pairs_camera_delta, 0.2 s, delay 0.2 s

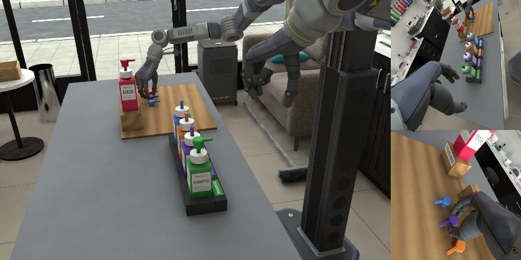R -189 -148 1565, 3 89 46, -54 41 -74, 25, tips 15 27 124, 24 67 125, 6 68 125, -10 40 66, -21 39 59. L 143 -66 706, 3 89 46, 70 31 -64, 54, tips 16 -12 125, 24 -82 126, 6 -81 125, -10 -40 66, -22 -39 60. Base. Camera 627, -3 -88 -46

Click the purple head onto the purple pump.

R: position x=+0 y=+5 z=+2 rotation rx=+0.0 ry=+0.0 rz=+0.1 grip=-18 thumb thumb_x=+1 thumb_y=+8 thumb_z=-2 index index_x=-1 index_y=-5 index_z=-1 middle middle_x=+0 middle_y=-5 middle_z=-1 ring ring_x=+0 ring_y=+0 ring_z=-2 little little_x=+0 little_y=+0 little_z=-2 | L: position x=+0 y=+0 z=+0 rotation rx=+0.1 ry=+0.0 rz=+0.0 grip=-1 thumb thumb_x=+0 thumb_y=+1 thumb_z=+0 index index_x=+0 index_y=+0 index_z=+0 middle middle_x=-1 middle_y=+0 middle_z=+0 little little_x=+0 little_y=+0 little_z=+0 | base forward=+0 left=+0 turn_left=+0.0
